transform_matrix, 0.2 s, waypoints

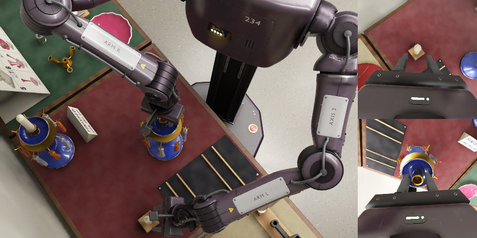R 322 -104 266, 0 0 -100, 6 -100 0, 40. L 578 1 127, 20 -46 -86, -91 -40 0, 50. Base. Camera 656 92 1387, -30 -13 -95, -44 90 2
right matrix: 0.998 0.056 -0.001 0.322 0.056 -0.998 0.001 -0.104 -0.001 -0.001 -1.000 0.266; gripper: 0.040
left matrix: 0.351 -0.915 0.201 0.578 -0.791 -0.404 -0.460 0.001 0.502 0.002 -0.865 0.127; gripper: 0.050
base: 0.000 0.000 0.000

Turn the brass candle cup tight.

right matrix: 0.864 0.503 -0.003 0.322 0.503 -0.864 0.000 -0.104 -0.002 -0.002 -1.000 0.267
left matrix: 0.351 -0.915 0.201 0.579 -0.791 -0.404 -0.459 0.000 0.501 0.002 -0.865 0.127
